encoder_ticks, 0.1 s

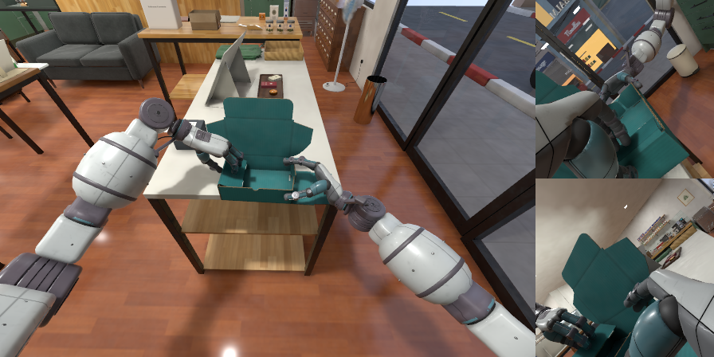R joints 41 42 -33 104 139 -17 -23, 688 -71 871, 6 99 -12, 97 -3 25, 109, tips 22 -6 153, 30 122 155, 9 124 154. L joints 66 34 -26 95 87 -84 -65, 727 137 879, 16 -22 -96, 11 97 -20, 32, tips 21 -31 153, 30 -84 154, 6 -85 154. Torso joints 421. Base. Head 0 47. Camera 220 0 1373, 68 0 -73, 0 -100 0
2520,2523,1673,3233,3632,1852,1792,109,22,-6,153,30,122,155,9,124,154,2796,2431,1748,3133,3042,1092,1309,32,21,-31,153,30,-84,154,6,-85,154,421,0,0,2048,2047,2584

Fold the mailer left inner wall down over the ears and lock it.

2524,2526,1666,3230,3634,1855,1801,106,21,-5,153,30,122,155,6,121,154,2797,2430,1748,3131,3042,1092,1308,33,22,-31,152,30,-83,154,6,-84,153,420,0,0,2048,2046,2583
